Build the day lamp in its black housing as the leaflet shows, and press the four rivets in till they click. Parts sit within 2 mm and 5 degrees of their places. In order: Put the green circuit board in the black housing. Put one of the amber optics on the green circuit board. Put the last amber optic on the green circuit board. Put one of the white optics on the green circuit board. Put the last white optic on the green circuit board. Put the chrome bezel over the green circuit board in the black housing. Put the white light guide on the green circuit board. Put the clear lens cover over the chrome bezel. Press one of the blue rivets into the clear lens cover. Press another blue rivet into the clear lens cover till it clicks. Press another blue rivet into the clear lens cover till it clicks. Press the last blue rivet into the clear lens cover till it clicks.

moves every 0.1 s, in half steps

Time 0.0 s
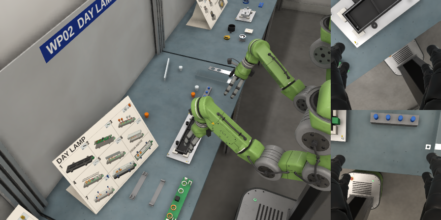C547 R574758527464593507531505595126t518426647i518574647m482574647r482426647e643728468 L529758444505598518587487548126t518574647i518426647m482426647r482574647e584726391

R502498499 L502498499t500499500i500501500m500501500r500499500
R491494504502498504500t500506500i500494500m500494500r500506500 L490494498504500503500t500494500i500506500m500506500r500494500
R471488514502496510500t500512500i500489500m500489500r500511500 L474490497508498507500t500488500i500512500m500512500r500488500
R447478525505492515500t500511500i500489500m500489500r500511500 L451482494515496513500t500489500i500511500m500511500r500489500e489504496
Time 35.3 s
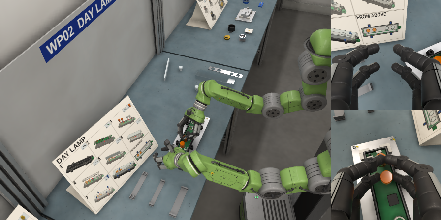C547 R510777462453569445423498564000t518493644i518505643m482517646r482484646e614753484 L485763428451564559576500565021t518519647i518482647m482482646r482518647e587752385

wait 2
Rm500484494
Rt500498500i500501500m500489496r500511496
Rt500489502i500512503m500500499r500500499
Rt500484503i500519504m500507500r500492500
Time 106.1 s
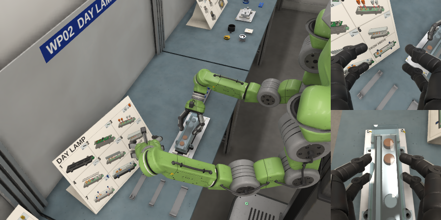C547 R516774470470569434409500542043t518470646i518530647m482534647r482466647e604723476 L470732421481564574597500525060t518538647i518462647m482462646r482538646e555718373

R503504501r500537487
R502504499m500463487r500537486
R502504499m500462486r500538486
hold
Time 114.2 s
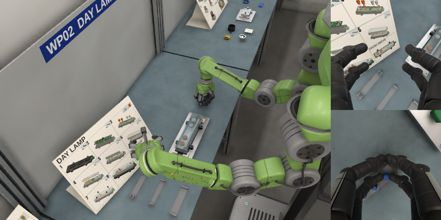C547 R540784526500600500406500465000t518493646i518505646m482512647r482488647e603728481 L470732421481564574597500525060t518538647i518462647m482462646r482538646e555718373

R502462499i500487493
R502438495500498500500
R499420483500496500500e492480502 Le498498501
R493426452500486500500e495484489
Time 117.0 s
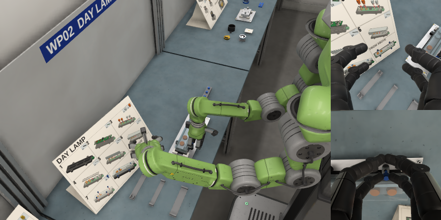C547 R524776451499600500458500409000t518493646i518504646m482512646r482489646e600728459 L470732421481564574597500525060t518538647i518462647m482462646r482538646e555717373

R504502503 L503498501
R503506501
R502508499
R502510499
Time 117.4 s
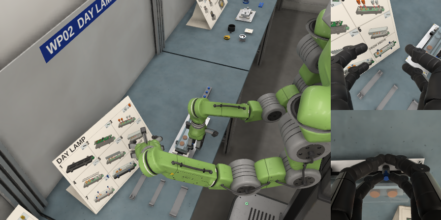C547 R524778451498600501458500409000t518493646i518504646m482512646r482489646e601728459 L470732421481564574597500525060t518538647i518462647m482462646r482538646e555717373

R503510501
R503510501499500498500
R503510501498500496500
R503510501
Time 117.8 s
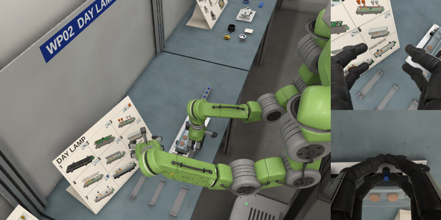C547 R524780451500600500458500409000t518493646i518504646m482512646r482489646e600729459 L470732421481564574597500525060t518538647i518462647m482462646r482538646e555717373

R503510501
R503508501
hold
hold
R504504500
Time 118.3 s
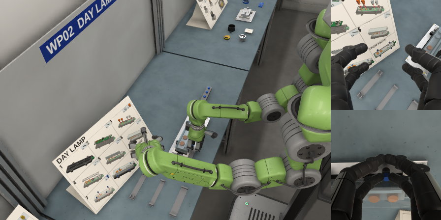C547 R524781451500600500458500409000t518493646i518504646m482511646r482489646e600729459 L470732421481564574597500525060t518538647i518462647m482462646r482538646e555717373

R504500500t500508496
Rt500503498i500494496m500491496r500510496
Rt500495500i500506500m500500499r500500499
Rt500489501i500514501m500507500r500493500
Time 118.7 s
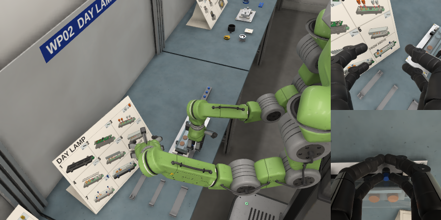C547 R524781451500600500458500409000t518492645i518506645m482512646r482488646e600729459 L470732421481564574597500525060t518538647i518462647m482462646r482538646e555717373

Rt500489502m500507501r500492501
Rt500493501m500507501r500493501
Rm500503500r500497500
Ri500502500m500501500
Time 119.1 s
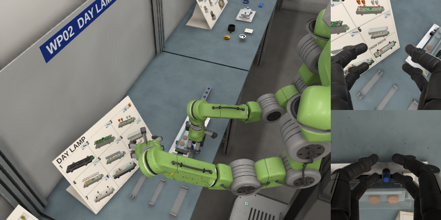C547 R524781451500600500458500409020t518481647i518518646m482519647r482481647e600729459 L470732421481564574597500525060t518538647i518462647m482462646r482538646e555717373

R501496502t500499500
R501478502
R504458503500502500500
R506446513500512500500
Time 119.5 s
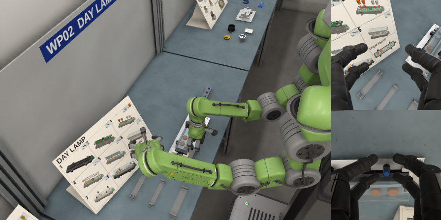C547 R524776452500600500457500410023t518480647i518519646m482519646r482481646e600727459 L470732421481564574597500525060t518538647i518462647m482462646r482538646e555717373

R509444524500522500500
R510460535500530500500
R511478541500536500500e503494512 Le498498501
R511490543500538500500e503500512
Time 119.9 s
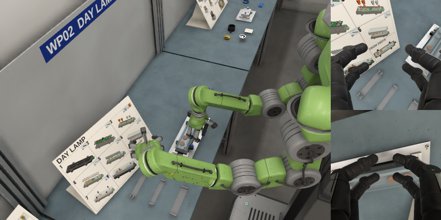C547 R526768459499600500438500422023t518480647i518519646m482519646r482481646e601724461 L470732421481564574597500525060t518538647i518462647m482462646r482538646e555717373

R511496543499538498500
R510500546500538500500
R510500546500538500500
R510500544500538500500
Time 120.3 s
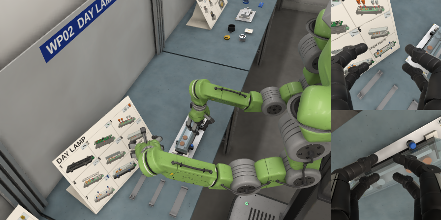C547 R527768468500600500419500442023t518480647i518519646m482519646r482481646e602724464 L470732421481564574597500525060t518538647i518462647m482462646r482538646e555717373

R511502543500538500500
R510502546502538499500
R510500546502538499500
R509502547500538500500
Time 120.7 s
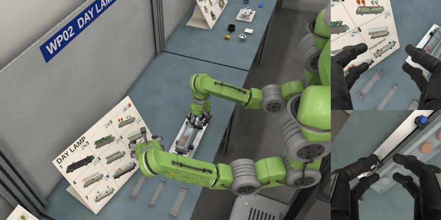C547 R529769478500600500406500466023t518480647i518519646m482519646r482481646e603723466 L470732421481564574597500525060t518538647i518462647m482462646r482538646e555717373

R509502547501538502500
R509500547501538502500
R510500546500538500500
R510502546500538500500
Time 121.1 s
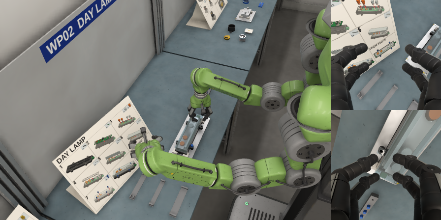C547 R530769488500600499400500494023t518480647i518519646m482519646r482481646e604722469 L470732421481564574597500525060t518538647i518462647m482462646r482538646e555717373

R509502549502538499500
R508500549502538499500
R509500549500538500500
R509500549501538502500
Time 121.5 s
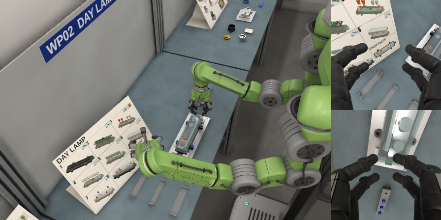C547 R531770497501600500402501518023t518480647i518519646m482519646r482481646e603721472 L470732421481564574597500525060t518538647i518462647m482462646r482538646e555717373

R509502549501538502500
R510502550503538501500
R510502550502538499500
R509500549500538500500
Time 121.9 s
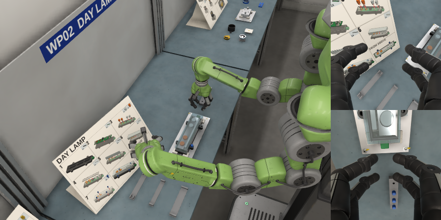C547 R533770507500600500410500544023t518480647i518519646m482519646r482481646e602720475 L470732421481564574597500525060t518538647i518462647m482462646r482538646e555717373

R509500551500538500500
R509500553501538502500
R511502552501538502500
R512502550502538499500
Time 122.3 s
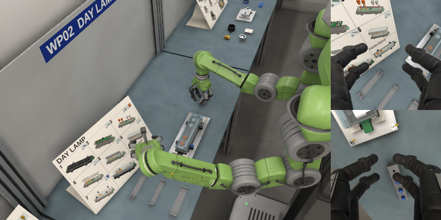C547 R535771519500600499428500570023t518480647i518519646m482519646r482481646e601718479 L470732421481564574597500525060t518538647i518462647m482462646r482538646e555717373

R510502550502538499500
R511504552500538500500
R511508552501538502500
R510514550501538502500
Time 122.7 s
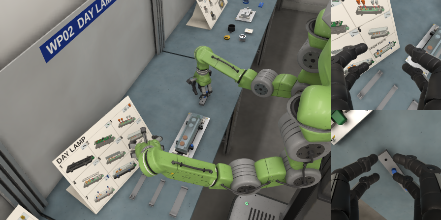C547 R536772529500600499448501585023t518480647i518519646m482519646r482481646e599716484 L470732421481564574597500525060t518538647i518462647m482462646r482538646e555717373

R511520548502534499500
R510528535502526499500
R508532521503516501500
R503522507
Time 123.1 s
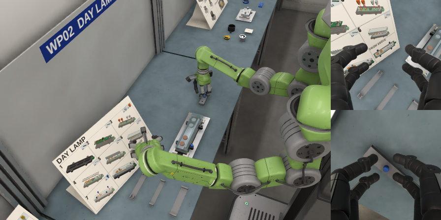C547 R538779537501600500466500594023t518480647i518519646m482519646r482481646e597717488 L470732421481565574597500525060t518538647i518462647m482462646r482538646e555717373

R503508501
hold
Re497512504 Le496508500
hold
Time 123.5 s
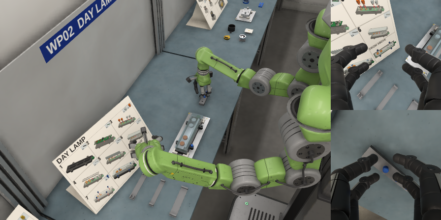C547 R538779537500600500466500594023t518480647i518519646m482519646r482481646e598718488 L470732421481565574597500525060t518538647i518462647m482462646r482538646e555717373

hold
R499508498
R500518496
R500522496498500501500
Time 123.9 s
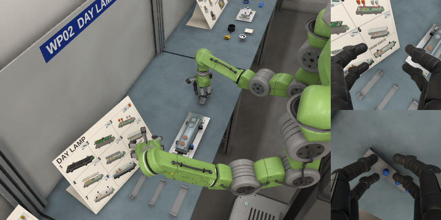C547 R537781537500600500465500594023t518480647i518519646m482519646r482481646e598719488 L470732421481565574597500525060t518538647i518462647m482462646r482538646e555718373

R501518497t500504499i500498500m500498500r500502500
R502512499t500506499i500496500m500495500r500504500
R502506499t500505500i500496500
Rt500504500i500495500m500495500r500504500
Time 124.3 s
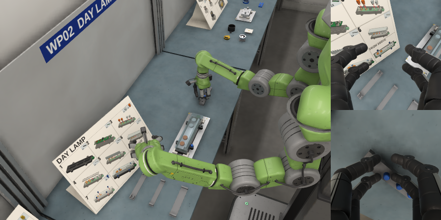C547 R537784537500600499465501594014t518486646i518516646m482515647r482484646e597720488 L470732421481565574597500525060t518538647i518462647m482462646r482538646e555718373

Rt500504500i500495500m500495500r500504500
Rt500504500i500495500m500495500r500504500
Rt500504500i500495500m500495500r500504500
R502500499t500504500i500495500m500500499r500499500
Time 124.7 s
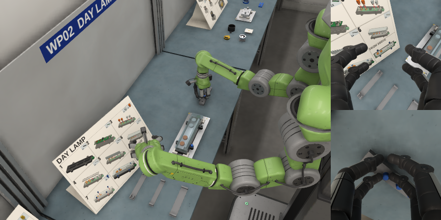C547 R537784537500600500465500594003t518491646i518510647m482512647r482487647e597720488 L470732421481565574597500525060t518538647i518462647m482462646r482538646e555718373

Rt500504500i500495500m500500499r500499500
Rt500504500i500495500
Rt500501499i500497498m500494498r500506498
Rt500504497i500492495m500488496r500511496
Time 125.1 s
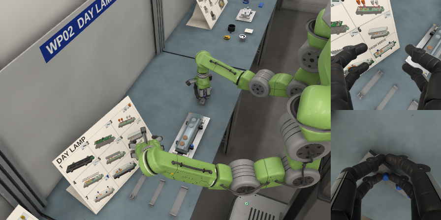C547 R537784537500600500465500594000t518493646i518507646m482512646r482487646e597720488 L470732421481565574597500525060t518538647i518462647m482462646r482538646e555718373

R502496499t500508496i500487493m500484494r500516494
R502482499t500508496r500516494e498502501 Le498498501
R502462499
R500438496500502500500
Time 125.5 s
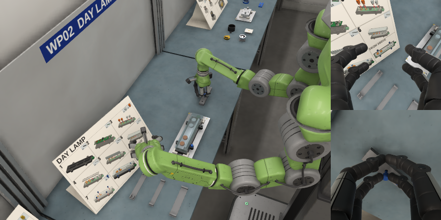C547 R537779537500600500466500594000t518494645i518505645m482511646r482488647e598720488 L470732421481565574597500525060t518538647i518462647m482462646r482538646e555718373

R495420489500506500500m500485493
R478428468500516500500
R461448445500528500500
R453472433499536498500
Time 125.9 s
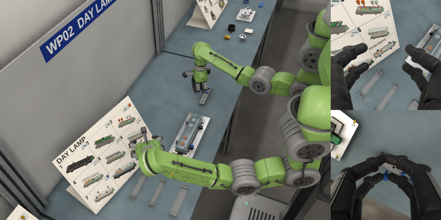C547 R532766529499600501479499598000t518494645i518505645m482510646r482488647e596714486 L470732421481565574597500525060t518538647i518462647m482462646r482538646e555718373

R452486430499536498500
R453496432498536501500
R453498432498536501500
R455500433498538501500
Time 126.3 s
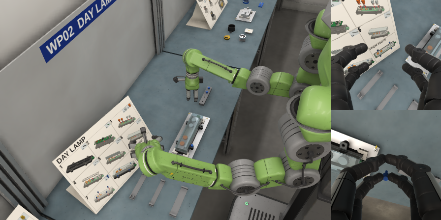C547 R521766514500600500506500600000t518494645i518505645m482510646r482488647e591710481 L470732421481565574597500525060t518538647i518462647m482462646r482538646e555718373

R455498433500538500500
R457502432500536500500
R457506432499536503500
R465524435499534503500
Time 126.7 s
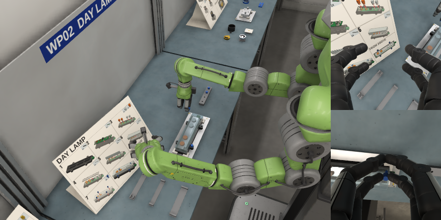C547 R512767500500600500532500595000t518494645i518505645m482510646r482488647e586707477 L470732421481565574597500525060t518538647i518462647m482462646r482538646e555718373

R475536441500528500500r500515493
R493542461500516500500
R506538484
R510524498499502503500
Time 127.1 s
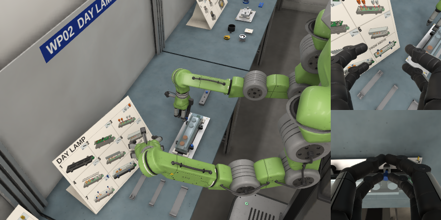C547 R510775493500600500542500591000t518494645i518505645m482510646r482488646e585709474 L470732421481564574597500525060t518538647i518462647m482462646r482538646e555718373

hold
hold
hold
R502500499
R504502500496498500500
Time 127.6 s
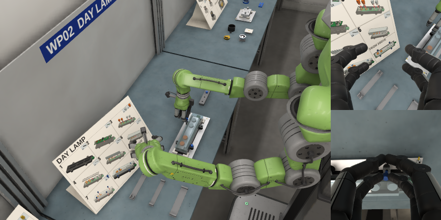C547 R510776493500600500542500591000t518494645i518505645m482510646r482488646e586710474 L470732421481564574597500525060t518538647i518462647m482462646r482538646e555718373

R507504501492498502500
R506502504492500502500
R505502502494500501500
R503504501
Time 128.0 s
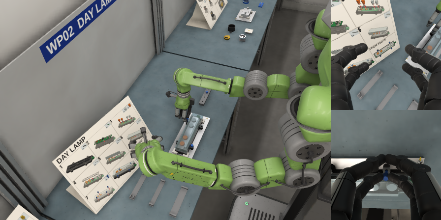C547 R511777494499600495541505591000t518494645i518505645m482510646r482488646e586710475 L470732421481564574597500525060t518538647i518462647m482462646r482538646e555718373

R504510498
R502512499502500499500
R504512498504500500500
R502510499507500501500
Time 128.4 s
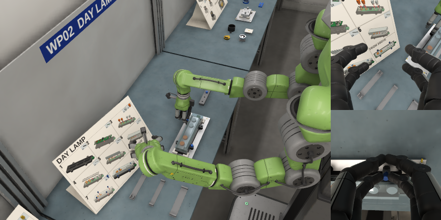C547 R511779494500600496541504591000t518494645i518505645m482510646r482488646e586711475 L470732421481564574597500525060t518538647i518462647m482462646r482538646e555718373

R504510498509500500500
R502508499
R503510501
hold
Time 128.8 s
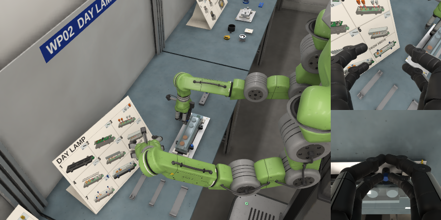C547 R511781494499600500541500591000t518494645i518505645m482511646r482488646e586712474 L470732421481564574597500525060t518538647i518462647m482462646r482538646e555718373

hold
R504502500m500485494
R504500500r500514494
Rt500502498i500494497m500491496r500509496
Rt500494500i500505500m500501499r500500499
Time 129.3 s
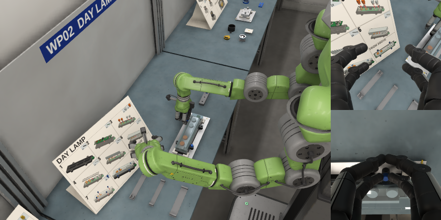C547 R511781494500600500541500591000t518494645i518505645m482511646r482488646e586712474 L470732421481564574597500525060t518538647i518462647m482462646r482538646e555718373

Rt500488501i500513501m500508500r500494500
Ri500513502m500508501r500493501
Rt500493501m500507501r500493501
Rm500503501r500497501
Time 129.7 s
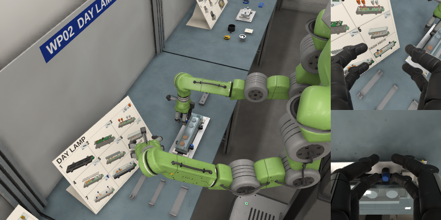C547 R511781494500600500541500591020t518482646i518517647m482518646r482481646e586712474 L470732421481564574597500525060t518538647i518462647m482462646r482538646e555718373

Rm500501500
R502494499t500499500i500501500
R502478499
R504458503
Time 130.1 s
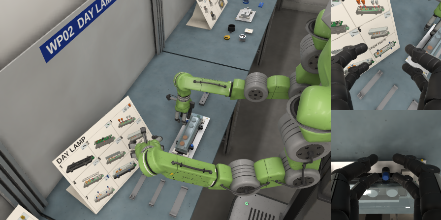C547 R511779494500600500541500591022t518481647i518519647m482519646r482480647e586711474 L470732421481564574597500525060t518538647i518462647m482462646r482538646e555718373

R512442521500504500500
R527440543500510500500
R540458567500516500500
R550482587499520498500
